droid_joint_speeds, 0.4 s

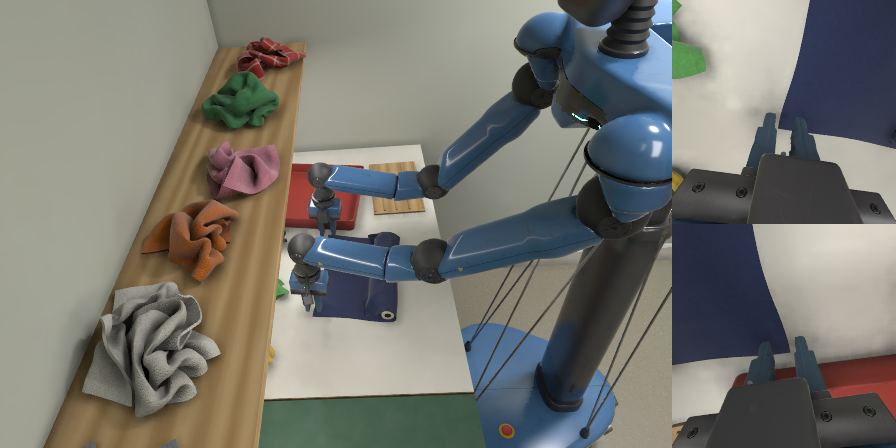R joints 6 32 68 0 -101 -89, 617 -274 790, -1 0 -100, 99 -12 -1, 25. L joints -19 47 41 0 -88 -78, 651 14 790, -1 0 -100, -99 12 1, 20. Torso joints 619. Base. Camera 497 844 1855, 6 -73 -68, -100 -1 -8

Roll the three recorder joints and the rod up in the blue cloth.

[0.03, 0.00, -0.08, 0.02, 0.08, -0.05, 0.82, 0.01, 0.01, -0.08, -0.01, 0.09, -0.01, 0.82, 0.000, 0.000, 0.000, 0.000]
